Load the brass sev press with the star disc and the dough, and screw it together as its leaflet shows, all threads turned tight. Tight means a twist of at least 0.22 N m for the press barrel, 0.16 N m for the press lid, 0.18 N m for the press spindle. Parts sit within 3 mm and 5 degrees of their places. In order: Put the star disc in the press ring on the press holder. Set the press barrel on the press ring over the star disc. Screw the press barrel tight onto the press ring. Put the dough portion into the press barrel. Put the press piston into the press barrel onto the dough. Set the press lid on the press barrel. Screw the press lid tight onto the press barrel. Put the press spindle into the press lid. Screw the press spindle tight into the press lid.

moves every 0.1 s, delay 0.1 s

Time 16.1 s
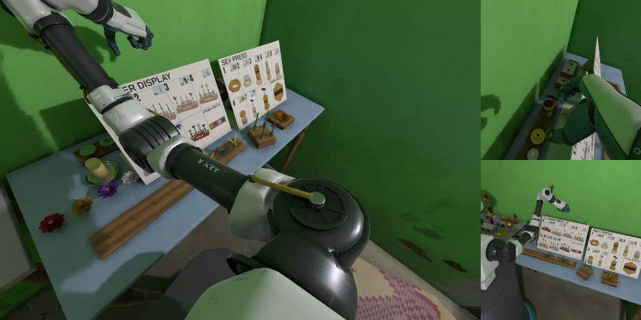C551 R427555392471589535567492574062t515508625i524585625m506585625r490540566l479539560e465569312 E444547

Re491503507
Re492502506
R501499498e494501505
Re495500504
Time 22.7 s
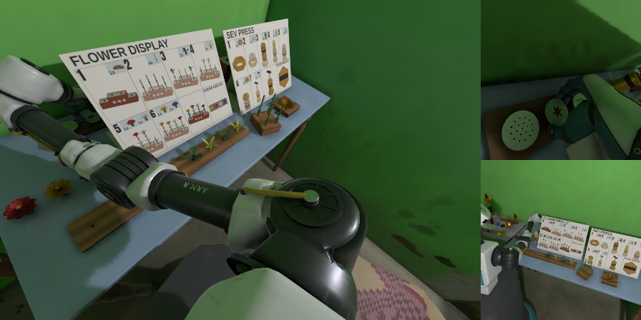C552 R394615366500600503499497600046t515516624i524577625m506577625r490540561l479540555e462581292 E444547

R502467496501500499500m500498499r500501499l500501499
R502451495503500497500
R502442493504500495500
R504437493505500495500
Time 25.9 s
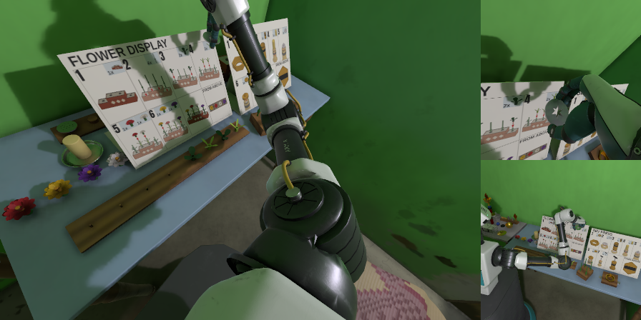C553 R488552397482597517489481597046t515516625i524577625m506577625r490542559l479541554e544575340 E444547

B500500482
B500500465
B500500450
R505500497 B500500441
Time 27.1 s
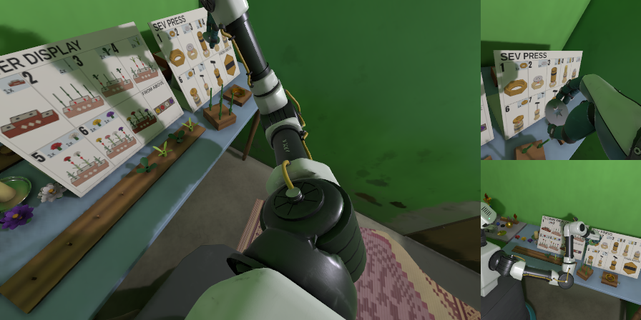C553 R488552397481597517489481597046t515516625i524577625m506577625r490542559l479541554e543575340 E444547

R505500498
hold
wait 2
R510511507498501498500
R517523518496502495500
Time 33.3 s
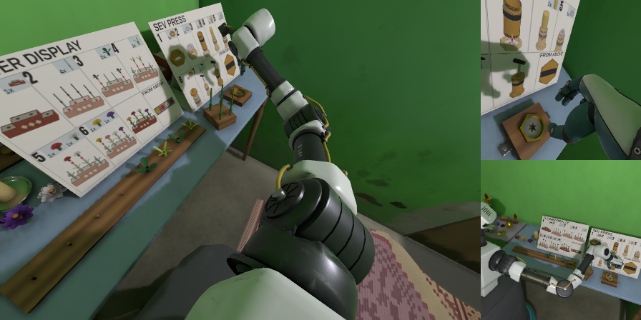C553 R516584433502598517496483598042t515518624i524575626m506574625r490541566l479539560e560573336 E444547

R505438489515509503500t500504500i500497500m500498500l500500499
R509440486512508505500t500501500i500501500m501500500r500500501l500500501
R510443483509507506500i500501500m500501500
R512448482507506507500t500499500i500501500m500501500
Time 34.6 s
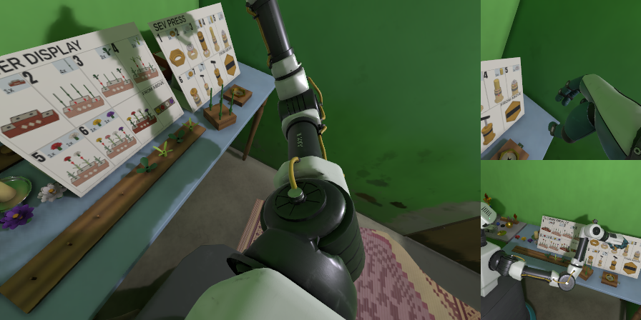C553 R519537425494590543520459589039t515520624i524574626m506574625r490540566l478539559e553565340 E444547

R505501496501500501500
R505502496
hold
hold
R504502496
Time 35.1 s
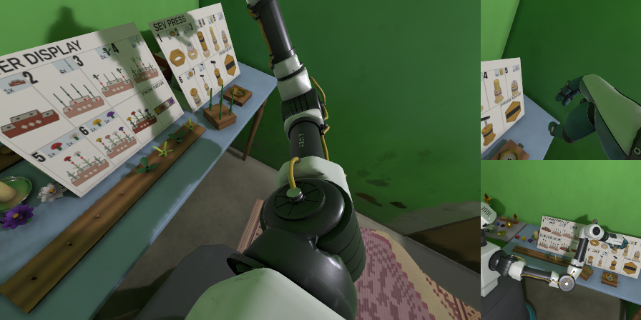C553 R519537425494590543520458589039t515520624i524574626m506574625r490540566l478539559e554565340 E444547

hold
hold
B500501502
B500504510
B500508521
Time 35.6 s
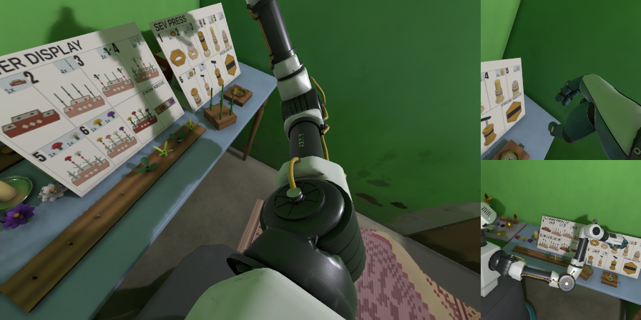C553 R519537425494590543520458589039t515520624i524574626m506574625r490540566l478539559e554565340 E444547

B500511532
B500515542
B499519551
B499522560
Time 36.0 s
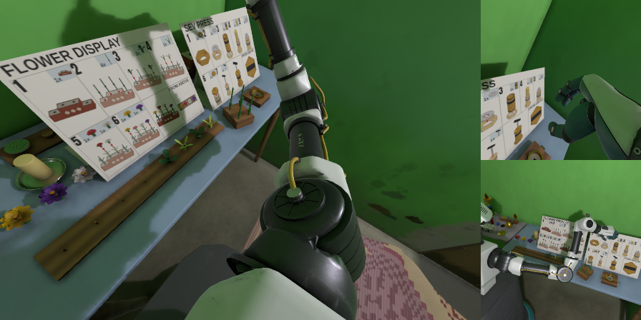C553 R519537425494590543520458589039t515520624i524574626m506574625r490540566l478539559e557565340 E444547

B499525567
B498527573
B498528576
B498529578
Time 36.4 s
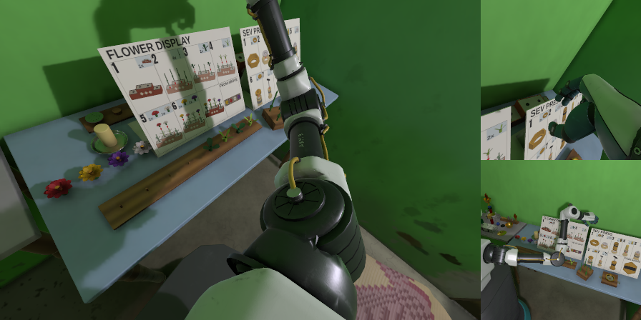C553 R519537425494590543520458589039t515520624i524574626m506574625r490540566l478539559e559565340 E444547

B498529579
B498528578
B496527578
R490496489 B497526572
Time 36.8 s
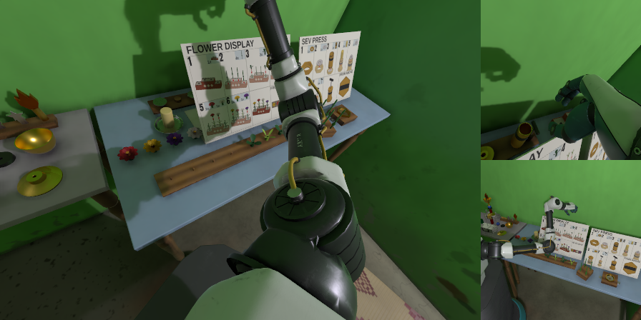C553 R518539423493590543520459589039t515520624i524574626m506574625r490540566l478539559e552566337 E444547

R493496493 B499525566
R499500499 B500522558
B500518549
R503501500500499500500 B500514539
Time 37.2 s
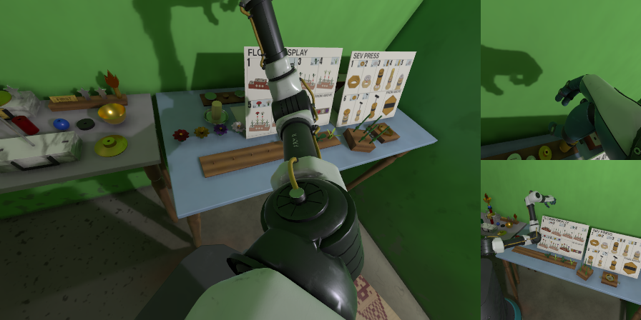C553 R517537423494590544520458589039t515520624i524574626m506574625r490540566l478539559e549568340 E444547

B500510530
B500506520
R500500498 B500503509
hold
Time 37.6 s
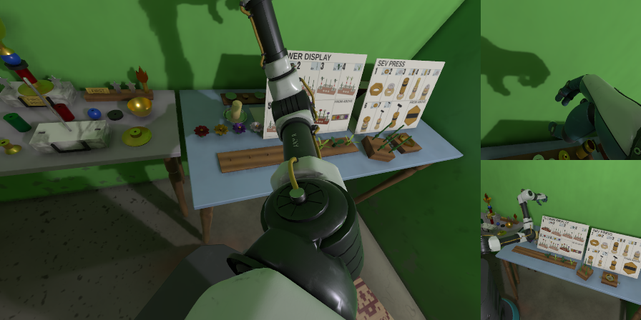C553 R516537423494590544519458589039t515520624i524574626m506574625r490540566l478539559e545567340 E444547

hold
hold
hold
R500500496
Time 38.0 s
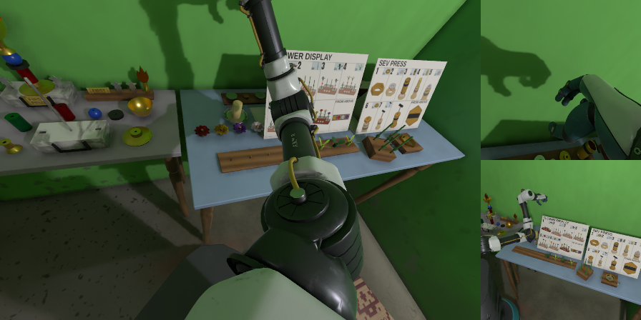C553 R516537423493590544519458589039t515520624i524574626m506574625r490540566l478539559e544568339 E444547

R500502497e502500498
Re508496496
Re513491494
R502499496e516488493
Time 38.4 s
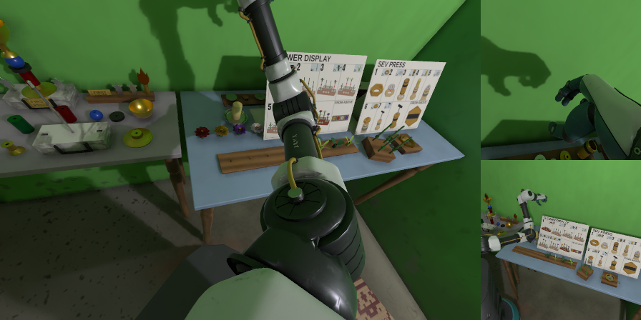C553 R515539424494590544519458589039t515520624i524574626m506574625r490540566l478539559e546569339 E444547

R502500496e513489494
R502500497e507493495
hold
R501501497
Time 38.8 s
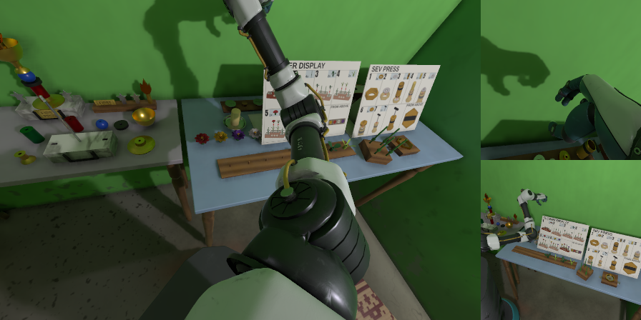C552 R512545425493590544519458589039t515520624i524574626m506574625r490540566l478539559e550569339 E444547

R501501497500500500500
hold
hold
R501515499499504501500t500498500i500502500m500502500
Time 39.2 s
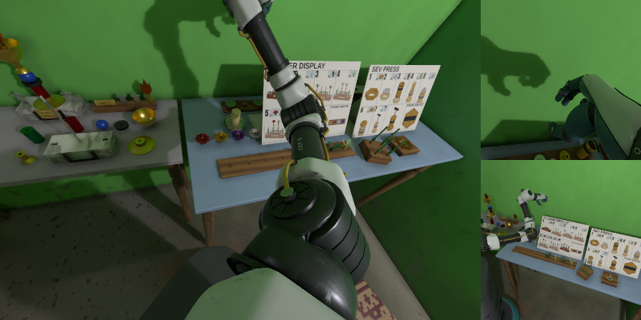C552 R512545425494590543519458589039t515520624i524574626m506574625r490540566l478539559e550568338 E444547

R499531502498508502500
R498547505497512502500
R498555506496513503500
R499562505495514503500
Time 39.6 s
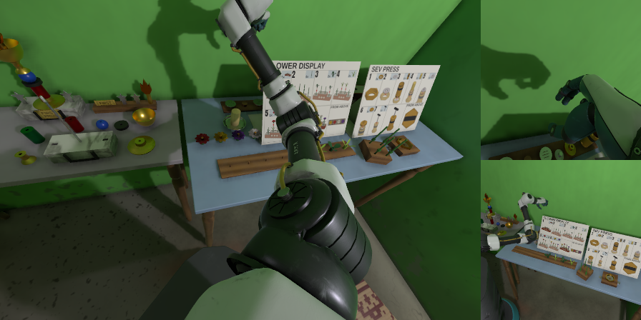C552 R511558428496591541530462587042t515518624i524575626m506576625r490540566l478539559e549573338 E444547

R501563504495514502500
R503563503494513501500
R506562503492511500500
R511560502488509500500
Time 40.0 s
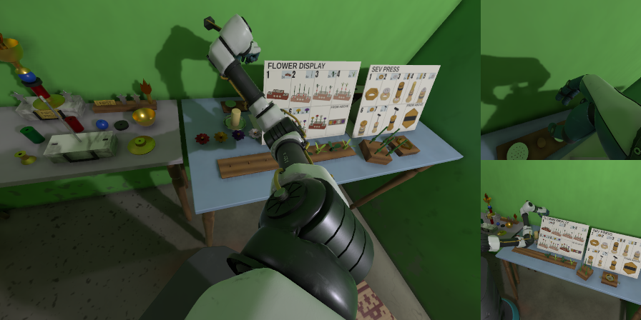C552 R512584430501594534547470583043t515518624i524576626m506576625r490540566l478539559e543585335 E444547

R515557502485507500500
R517549501485504501500
R517542500485502502500
R516533499487501502500
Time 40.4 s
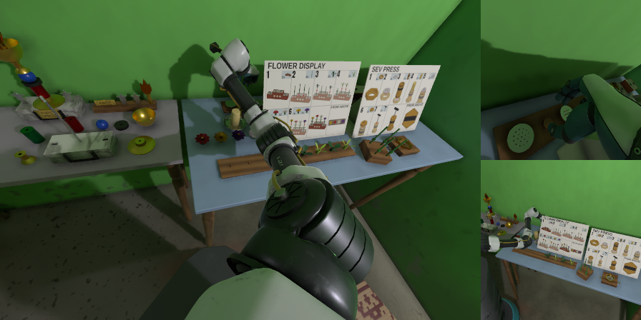C552 R517606431502599514554487583043t515518624i524576626m506576625r490540566l478539559e538590333 E444547

R513525498490500502500
R508515497494500501500
R506507496
hold
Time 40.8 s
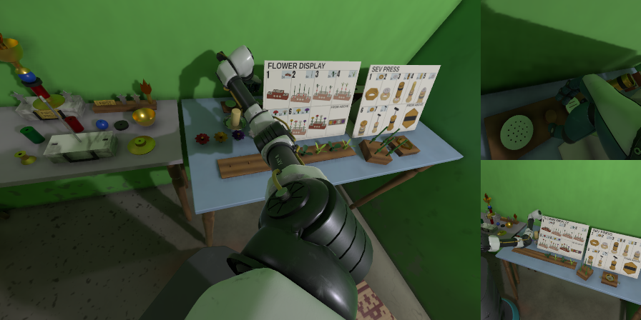C552 R521616432500600500554499584043t515518624i524576626m506576625r490540566l478539559e536589334 E444547

R503499496500501501500
hold
hold
hold
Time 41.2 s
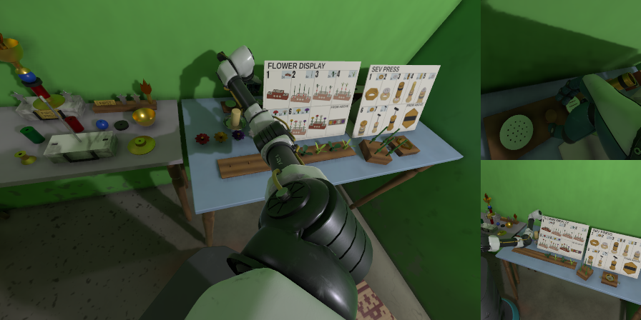C552 R521616432500600500555500584043t515518624i524576626m506576625r490540566l478539559e536589334 E444547

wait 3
R502499496
hold
hold
R504508495
R506516495
R506518495500500500500
R504514496
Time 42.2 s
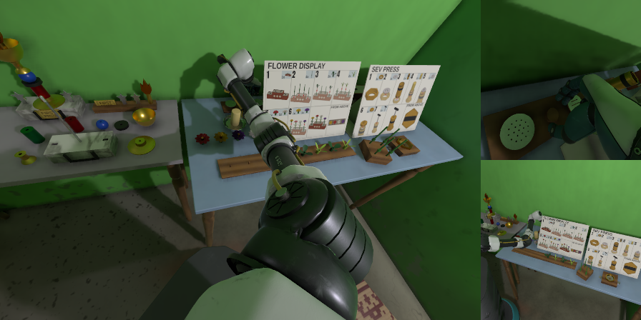C552 R521619431500600500554500584043t515518624i524576626m506576625r490540566l478539559e536590333 E444547

R503508496501500500500
R502504496
hold
hold
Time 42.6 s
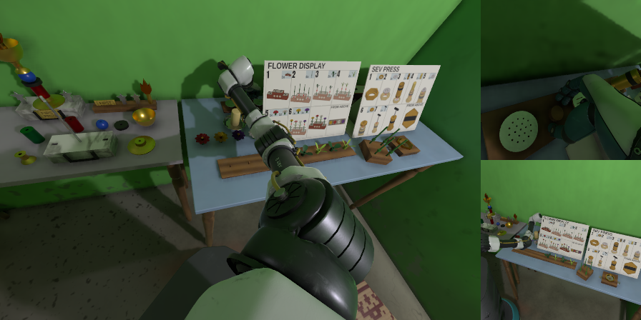C552 R522624431500600500554500584043t515518624i524576626m506576625r490540566l478539559e537591332 E444547

hold
Rt500505500i500494500m500495500
hold
Rt500505500i500494500m500495500
Rt500504500i500494500m500495500
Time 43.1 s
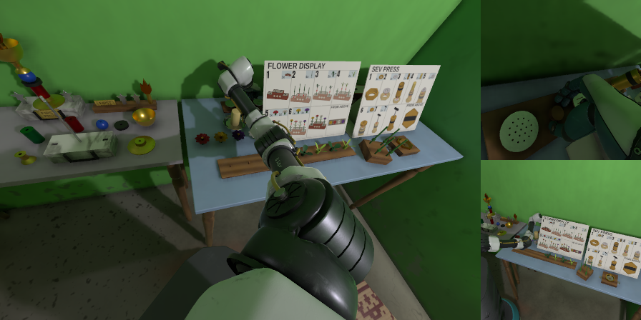C552 R522624431500600500554500584034t515522624i524570626m506571625r490540566l478539559e537591332 E444547

Rt500503500i500494500m500495500
Rt500503500i500494500m500495500
Rt500503500i500494500m500495500
Rt500504500i500494500m500495500
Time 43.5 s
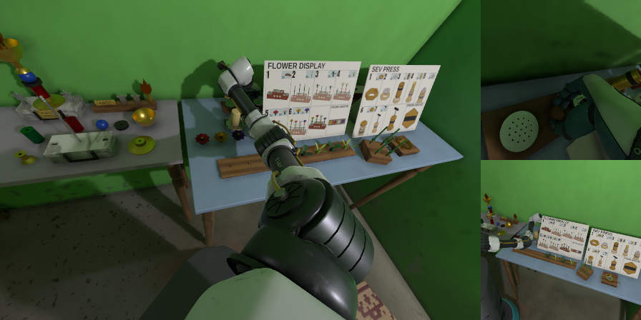C552 R522624431500600500554500584024t515525624i524564626m506565626r490540566l478539559e537591332 E444547

Rt500499500i500499499m500494500
R503499495t500504499i499496499m500498499r500500499
Rt501513497i499493497m500495497r500500497l501501498
Rt502520495i498489497m500492496
Rt501514496i498491497m500494497r500500497l501501497
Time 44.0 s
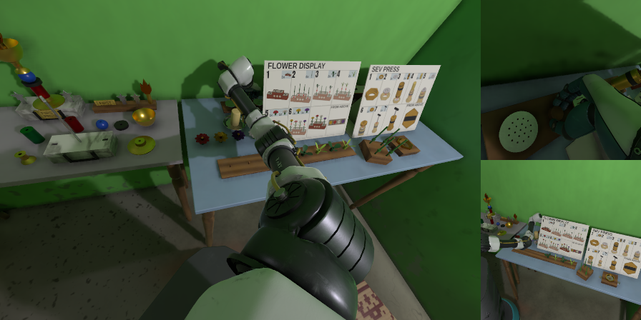C552 R522624431500600500554500584022t515526624i524562626m506563626r490540566l478539559e537591332 E444547

Rr500500497
Rr500500497l500500498
Rt501513497r500500497l500500498
hold
Rr500501497l500501498
R501498496
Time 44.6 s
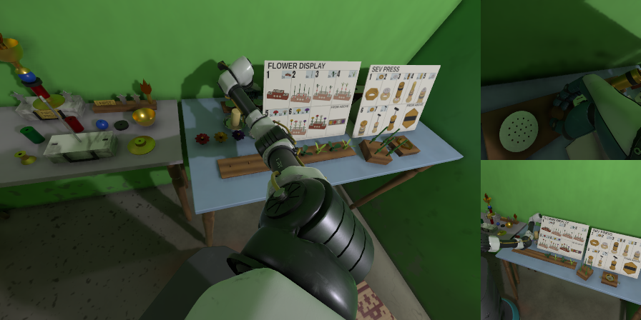C552 R522624431500600500554500584020t515527624i524562626m506563625r490540560l479540554e537591332 E444547

R500498495r500501497l500501498
R498498494
R496498494t501514496m499493497r500501498l500501498
R495498494t502516496i499490497m499492497
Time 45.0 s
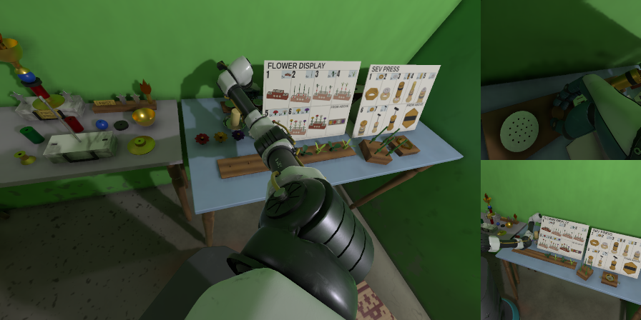C552 R521624431500600500554500584020t515528624i524562626m506563625r490541557l478541552e537592332 E444547

R494498494t502518495i498489497m500491497r500502499
R494498494i498488496m500491496
R494499495m500490496
R496499495
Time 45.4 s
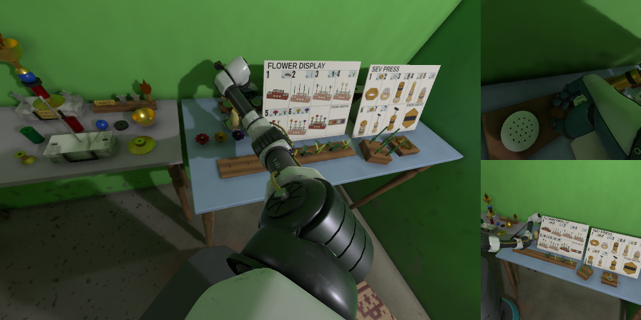C552 R518624430500600500554500584020t514528624i524562626m506563625r490543556l478542551e535592332 E444547

hold
hold
hold
R497498495
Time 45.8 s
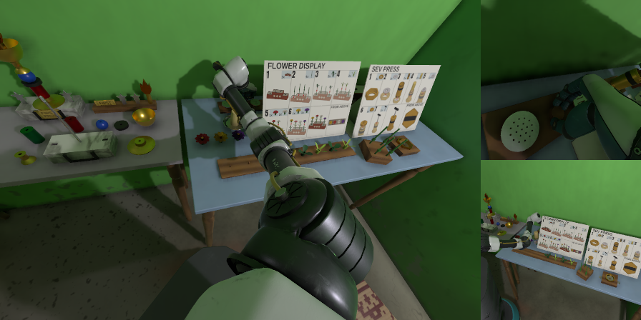C552 R517624430500600500554500584019t514528624i524562626m506563625r490543556l478542551e534593332 E444547

R493498494t503518494
R488498493
R485498492
R481498491
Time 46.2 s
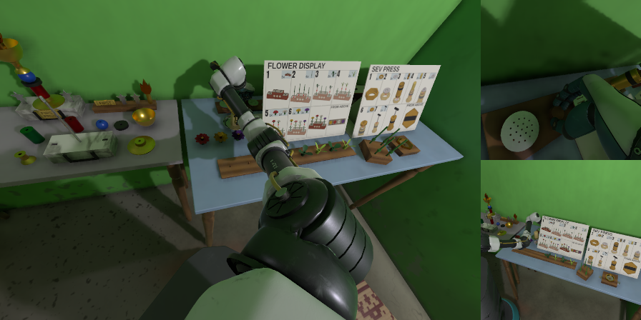C552 R514624429500600500554500584019t514528624i524562626m506563625r490543556l478542551e532593332 E444547

R478498490
R475498490
R473498490
R472498489
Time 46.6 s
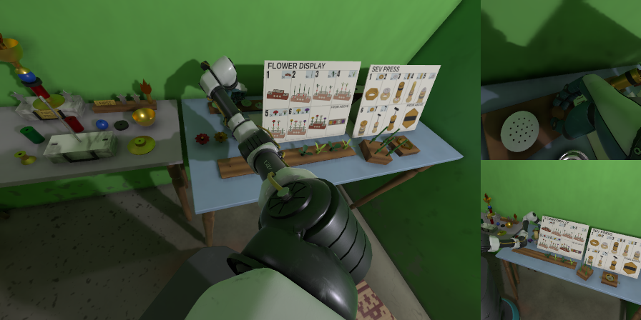C552 R505624427500600500554500584019t515528624i524562626m506563625r490543556l478542551e525595331 E444547

R472498489
R472498489
R472497489
R472497489
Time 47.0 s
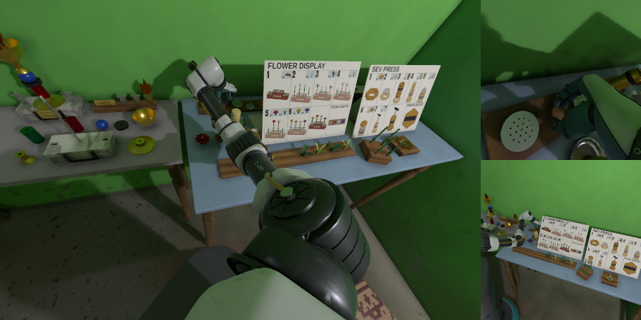C552 R494624423500600500554500584019t515528624i524562626m506563625r490543556l478542551e516597329 E444547

R472497490
R474497490500499500500
R476497490t504518495
R481498491
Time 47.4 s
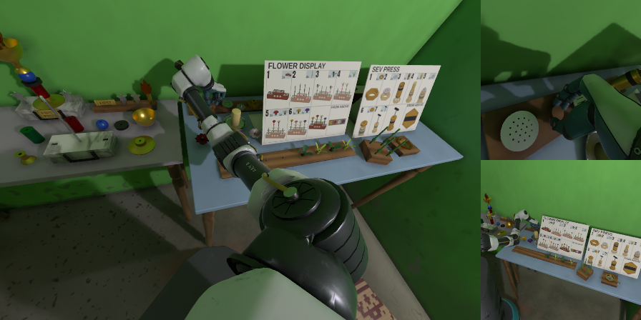C552 R484624421500600500554500584019t515528624i524562626m506563625r490543556l478542551e507596327 E444547

R484497492
R489498494
R492497495
R496498496
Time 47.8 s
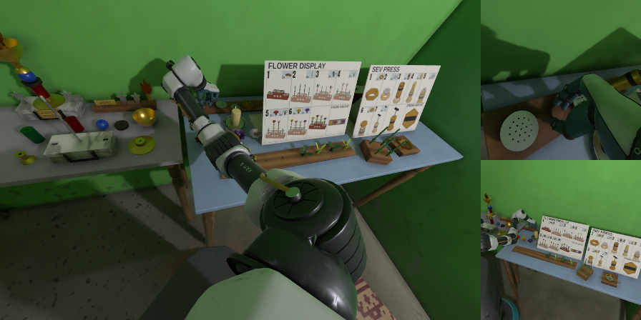C552 R477624419500600500554500584020t515528624i524562626m506563625r490543556l478542551e501596325 E444547

hold
R501498497
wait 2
R500497497
R498497496
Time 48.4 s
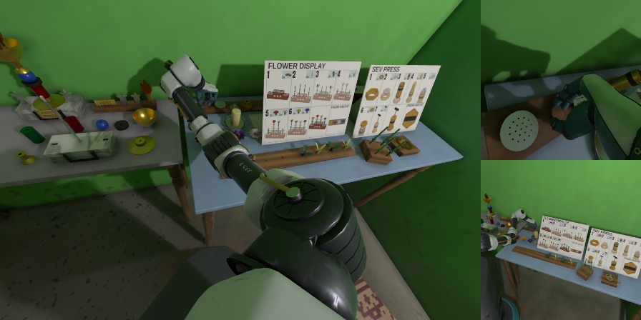C552 R476624419500600500554500584020t515528624i524562626m506563625r490543556l478542551e500595325 E444547

R496497495
R495497495
R495497495
R495497495
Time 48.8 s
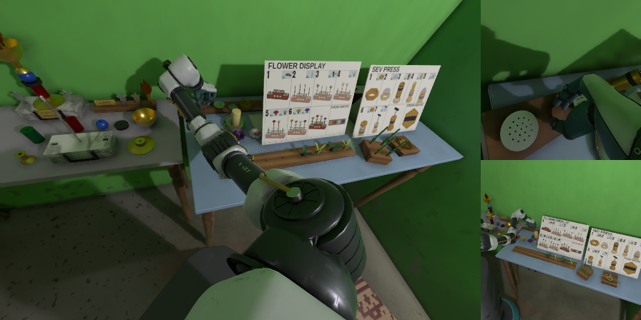C552 R474623418500600500554500584020t515528624i524562626m506563625r490543556l478542551e499595325 E444547

R495496495
R495496496
R495497496
R495498495
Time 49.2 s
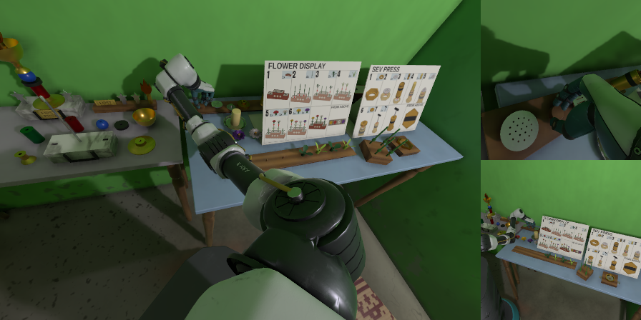C552 R472623417500600500554500584020t515528624i524562626m506563625r490543556l478542551e497594324 E444547

R495498495
R495498495
R495498495
R495498495
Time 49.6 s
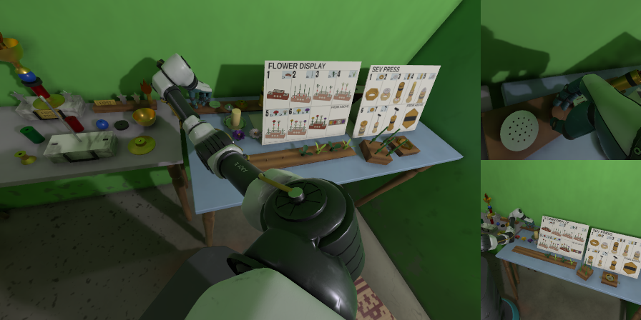C552 R470623417500600500554500584020t515528624i524562626m506563625r490543556l478542551e495594324 E444547

R495498495
R495498495
R495498495
R495497495
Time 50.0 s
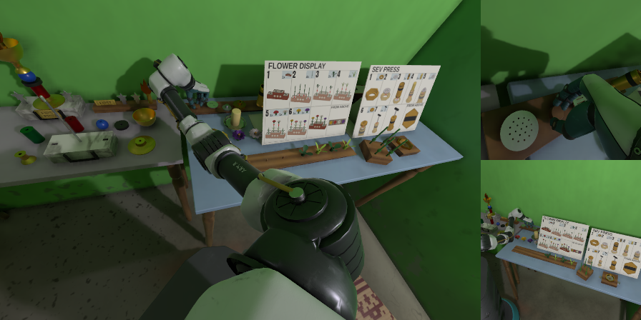C552 R467623416500600500554500584020t515528624i524562626m506563625r490543556l478542551e493593323 E444547

R496497496
R496498496
R495498495
R495498494
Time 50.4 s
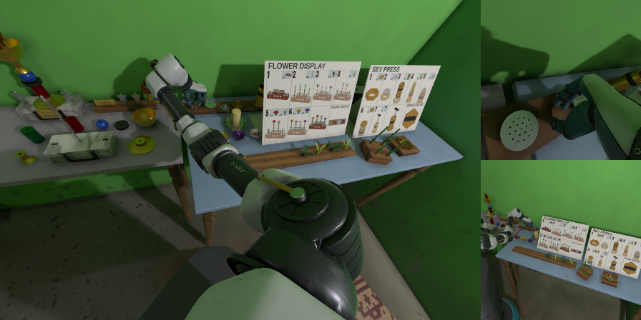C552 R465623416500600500554500584020t515528624i524562626m506563625r490543556l478542551e491593323 E444547

R495497495
R495498495
R495498495
R496498495
